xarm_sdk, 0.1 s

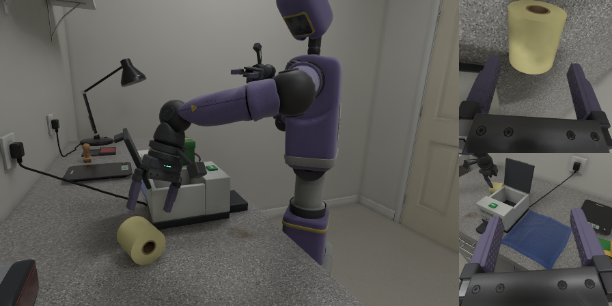R 292 -87 1281, 28 96 -8, 95 -26 17, 68. L 240 513 1012, 15 31 -94, 41 85 34, 68. Camera -97 910 1243, 39 -89 -24, -92 -40 2
right.set_servo_cartesian([291.5, -87.3, 1280.8, 114.0, -79.2, 140.2])
right.set_gripper_position(850)
left.set_servo_cartesian([239.6, 513.2, 1012.1, 160.1, -0.1, 154.4])
left.set_gripper_position(850)

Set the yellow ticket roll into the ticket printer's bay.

right.set_servo_cartesian([291.7, -87.2, 1280.8, 113.6, -79.2, 140.6])
left.set_servo_cartesian([241.8, 515.4, 1000.6, 160.1, -0.1, 154.3])
